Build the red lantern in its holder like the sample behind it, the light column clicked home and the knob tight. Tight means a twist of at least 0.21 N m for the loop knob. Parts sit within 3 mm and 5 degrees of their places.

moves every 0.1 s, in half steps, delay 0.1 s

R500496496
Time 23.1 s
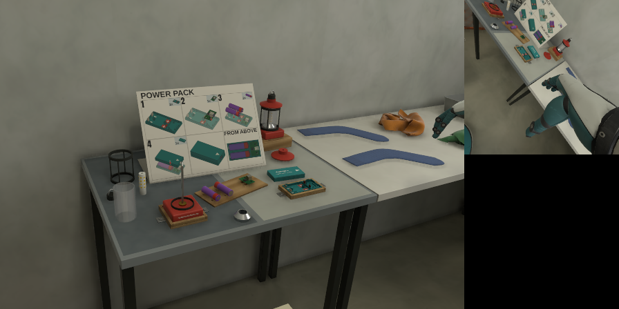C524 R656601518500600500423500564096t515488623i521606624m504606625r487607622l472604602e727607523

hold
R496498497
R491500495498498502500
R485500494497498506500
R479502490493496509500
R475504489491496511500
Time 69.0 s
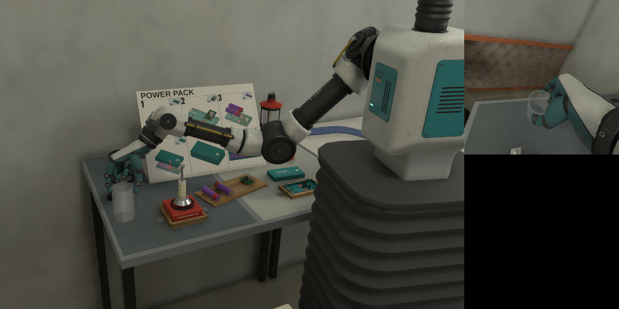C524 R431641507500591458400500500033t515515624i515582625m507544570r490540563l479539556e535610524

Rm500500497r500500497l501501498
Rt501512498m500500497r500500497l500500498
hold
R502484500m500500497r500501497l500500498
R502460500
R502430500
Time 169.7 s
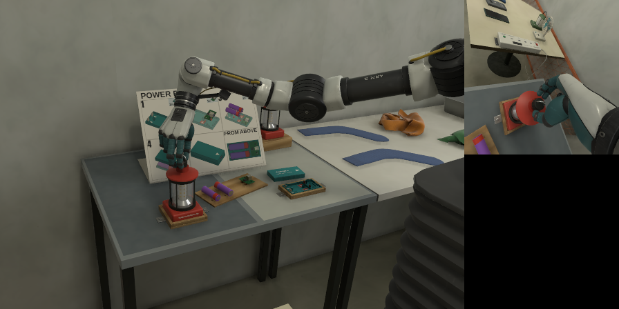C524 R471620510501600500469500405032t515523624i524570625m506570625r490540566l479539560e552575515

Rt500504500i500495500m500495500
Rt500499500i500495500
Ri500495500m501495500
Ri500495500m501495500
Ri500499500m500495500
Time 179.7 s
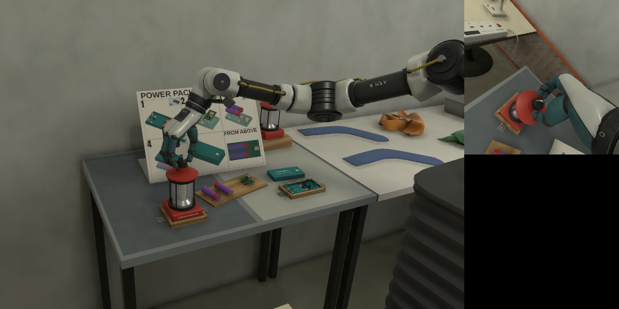C524 R470620511500600500429500430035t515522624i523572625m507572625r490540566l479539560e565582530

R504496498
hold
R504494500500500500500
R504494500
hold
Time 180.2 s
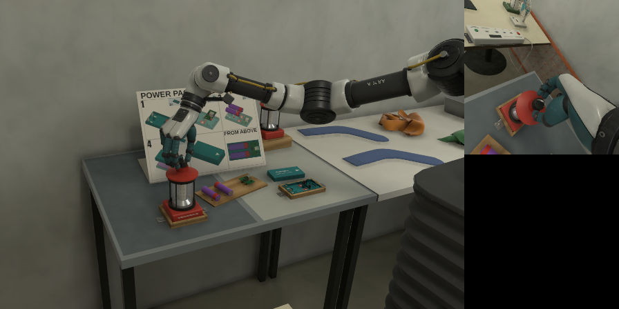C524 R470620511500600500442500418035t515522624i523572625m507572625r490540566l479539560e561581525

Rt500505500i500496500m500495500
R502496500500504500500
Ri500496500
R502496500500504500500t500499500i500496500m500495500
Ri500496500m500495500
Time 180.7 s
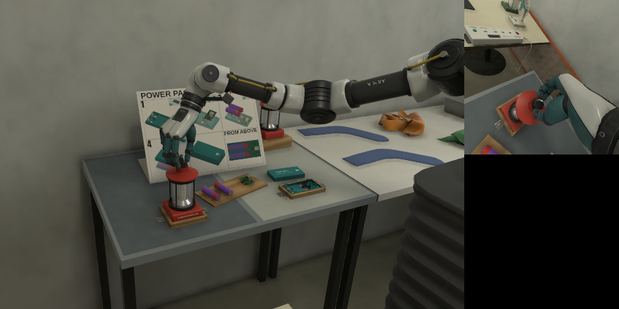C524 R470620511501600500441500419027t515526624i523568625m507567625r490540566l479539560e561581525

Ri500496500
Ri500495500m500495500
Ri500495500m500495500
Ri501500500m500498500
Rt501512498i499496499m499496498r500500499l500500499
Rt502525493i498491496m499492495r500500497l500500497
Rt503533488i497485494m499486493l501500497
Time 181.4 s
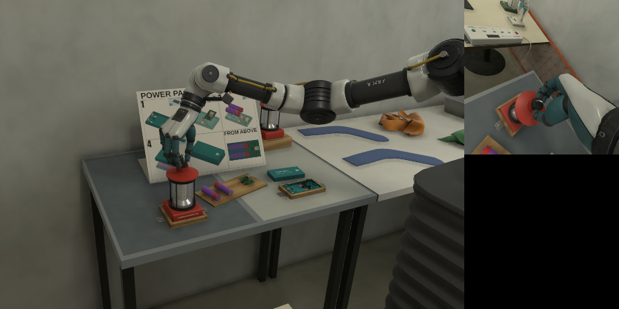C524 R470620511501600500440500420023t515524624i524563625m507561625r490540566l479539560e561581525

R504494500500506502500i498485494r500500497
R504494500502520502500t503531488i498484494m499486493r500500497l501501497
R504494502502542500500
R504494502502564500500r500500497
R504494500500578500500r500500497l500500498
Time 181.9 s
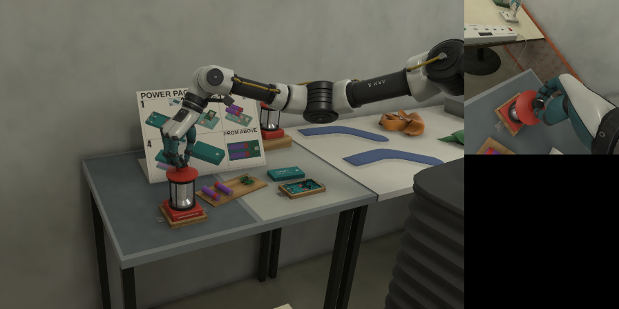C524 R470620511500600500431500428018t514528624i524562625m506560624r490540561l479540555e564582529

R506494497500578502500
R504494498498572502500
R504494498500564500500t506530488r499501498l500501498
R504492498500560500500
R504492498500558500500
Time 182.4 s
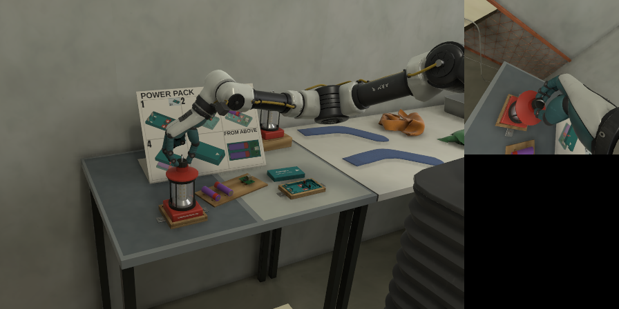C524 R470620511500600500402500479018t513528624i524561625m506560624r490540558l479540553e572586534

R504494500500556500500
R504494498500556500500i497484494r500502499l500501499
R504494498502556500500
R504494498502556498500
R504494498500556498500
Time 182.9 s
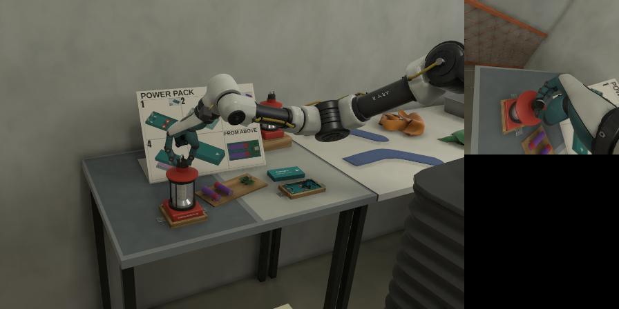C524 R470620511499600500404499526018t513528624i523562625m506560624r490542556l478542551e570595524

R504494498500556500500
R504494500500558500500
R504494500502558498500
R504494498502558498500
R504494498500556498500t510530488
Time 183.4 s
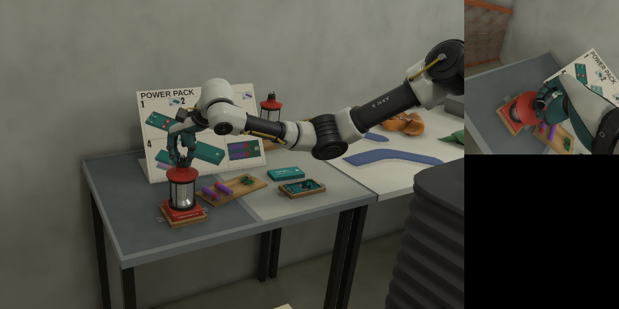C524 R470620511500600500426500567018t511528624i523561625m506561625r490542556l478542551e565599508

R504494498500556500500
R504494500500556500500
R504494498500558500500t512530488m500484493
R504494498500558498500
R504494498500554498500t514531488
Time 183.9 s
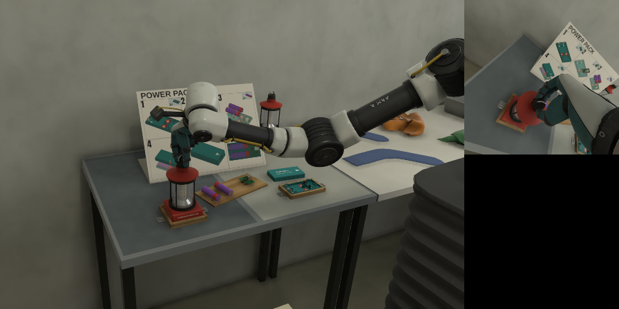C524 R470620511499600500464500593017t509528623i523560625m506561625r490542556l478542551e558596494

R504494498500540498500
R504494498500522500500t516531488m497483492
R504494498500510500500
R504494500t518531488m498482492
hold
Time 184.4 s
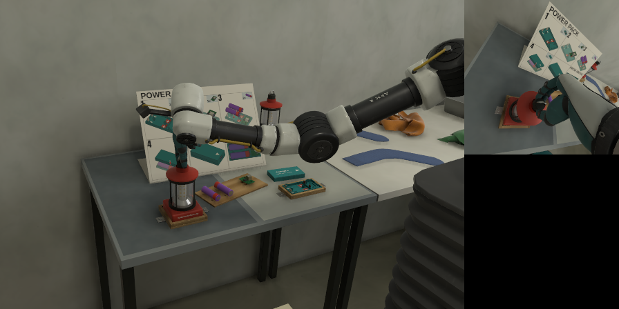C524 R470620511500600500491500600017t508528623i523560624m506562625r490542556l478542551e552590486

Rt519531487
hold
R502494498500508500500
R502494498500516500500t519532486m496482491
R504494498500524500500
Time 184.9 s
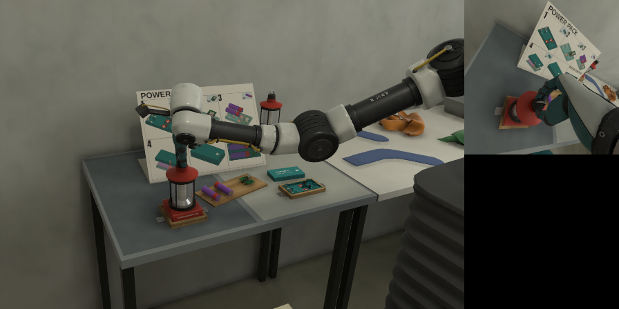C524 R470620511500600501493499600018t509528624i524560625m509561625r490542556l478542551e552589486

R504494500498528500500
R506494499500524500500t519531487i497484494m501485494
Ri496482493m503489495
R506494499500506500500
hold
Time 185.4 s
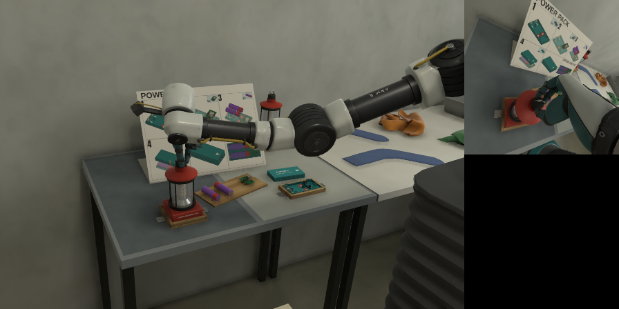C524 R471620511501600501508499600016t513529623i524562625m505558624r490542556l478542551e549584483

hold
R502496500500490500500t512522492i497487495m500492496
R502496500500480500500t504507499i499496499m500498499
R504496500500472500500t500499500i500501500m500501500
R504496500498474500500t499496500i500503500m500504500
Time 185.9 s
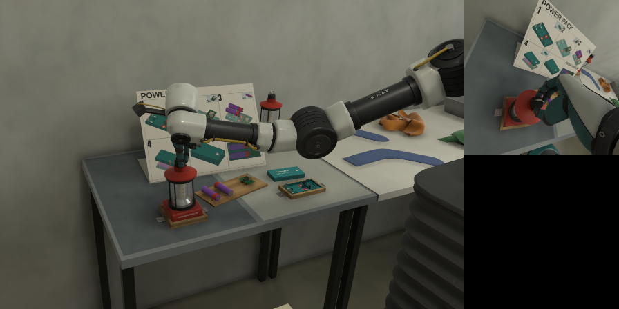C524 R471620511501600501499499600018t514528624i525564626m505558624r490542556l478542551e550586484

R504496500498482502500t499495500i500505500m500507501
R502492500t500483500i499518500m500521501r500498503l500500503
R502474500500498500500t501477500i499525499m500531500r500498506l501498505
R502454498t501482500i499519499m501530498r500499505l501498506
R502438502m501514499r500500503l500499503
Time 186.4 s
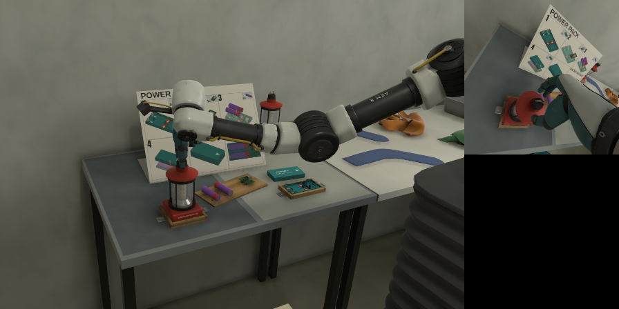C524 R470618511500600500488500599060t514509624i524585625m505583625r490540560l478541555e553590487

R503430508t501498500i500502500m501502500r500500502l500500502
R501428524m500496501r500500502l500500502
R497428541r500500502
R495440557r500500502
R493454563r500500502l500499501
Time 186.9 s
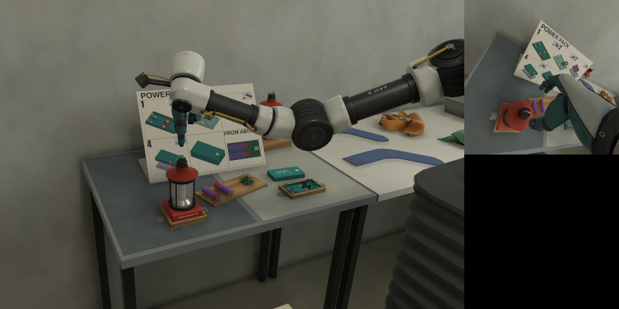C524 R469602516500600500488500599070t515504624i524590625m506590625r490541564l478540558e549583489

R493472561
R496482551
R500490530r500500501
hold
hold
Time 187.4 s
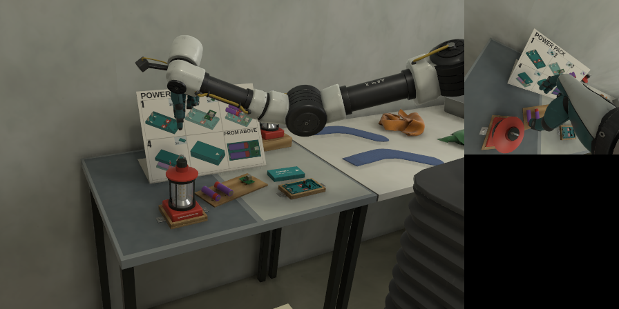C524 R467597528501600500488500599070t515504624i524590625m506589625r490541566l478539559e546577494

R504496498
hold
hold
hold
hold
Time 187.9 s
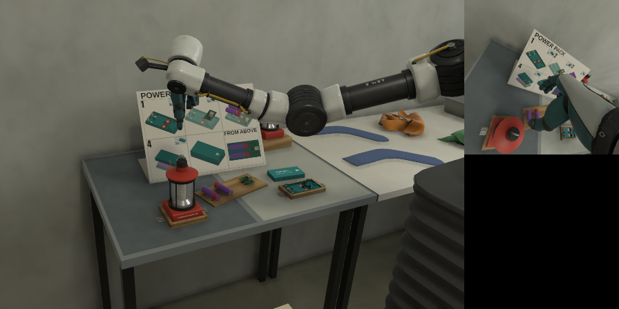C524 R467597528500600500488500599070t515504624i524590625m506589625r490541566l478539559e546576494

hold
hold
hold
hold
